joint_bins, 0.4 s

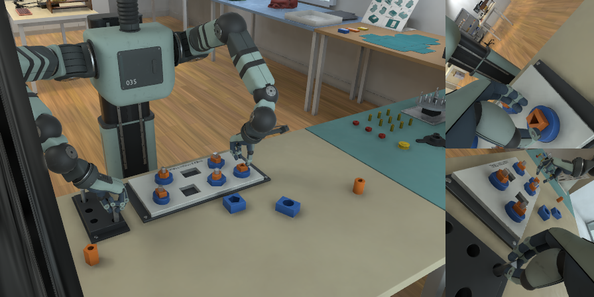R joints 116 49 39 94 25 -36 -116, 491 -227 61, 0 0 -100, 12 99 0, 6, tips 13 29 105, 20 49 105, 6 47 105, -9 34 55. L joints 118 -3 -4 76 -32 -78 -147, 459 185 72, -1 1 -100, 100 8 -1, 34, tips 12 -16 105, 20 -63 106, 5 -63 106, -8 -34 54. Torso joints 716. Base. Camera 1344 -406 698, -75 44 -49, 50 87 1

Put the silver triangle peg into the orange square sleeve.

139 130 128 132 134 125 134 0 129 133 126 128 124 127 128 125 127 128 128 126 145 180 159 135 154 130 190 110 128 128 128 128 128 128 128 128 128 128 128 128 128 128 128 128
